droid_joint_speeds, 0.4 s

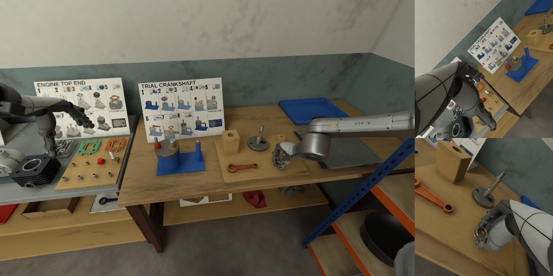R joints 66 84 -95 101 -131 30 -114, 574 -427 30, 1 1 -100, 100 -6 0, 25, tips 15 29 134, 26 71 136, 7 70 135, -11 43 69. L joints 54 83 -36 137 74 -73 50, 549 270 325, 0 0 -100, -94 34 0, 104, tips 9 10 133, 25 -112 135, 6 -113 135, -11 -113 131. Torso joints 707. Base. Camera 137 -16 633, 73 -14 -66, -19 -98 0

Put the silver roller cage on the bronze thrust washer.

[0.08, 0.05, 0.00, 0.06, 0.09, 0.06, -0.06, 0.90, 0.001, 0.004, -0.003, 0.000, -0.005, -0.001, 0.000, -0.004, -0.003, 0.000, 0.004, -0.012, 0.00, 0.00, 0.00, 0.00, 0.00, 0.00, 0.00, 0.00, 0.000, 0.000, 0.000, 0.000, 0.000, 0.000, 0.000, 0.000, 0.000, 0.000, 0.000, 0.000, 0.000, 0.000, 0.000, 0.000]
